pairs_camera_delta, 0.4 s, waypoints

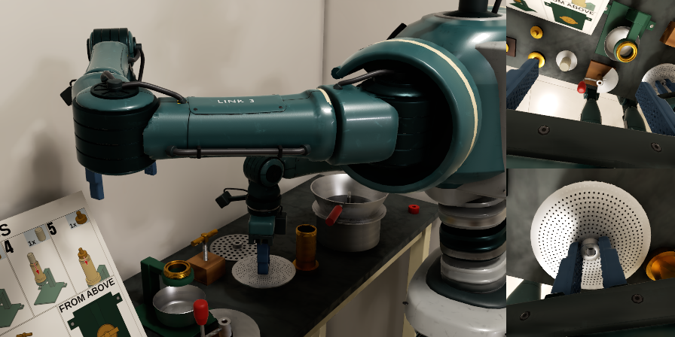R 21 195 1210, 1 94 35, 12 -35 93, 20. L -207 17 966, 1 93 36, 55 -31 78, 110. Base. Camera 680, -1 -93 -36

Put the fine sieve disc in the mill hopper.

R: position x=+52 y=-118 z=+20 rotation rx=-0.3 ry=-13.0 rz=-5.1 grip=-20 | L: position x=+0 y=+0 z=+0 | base forward=+0 left=+0 turn_left=+0.0
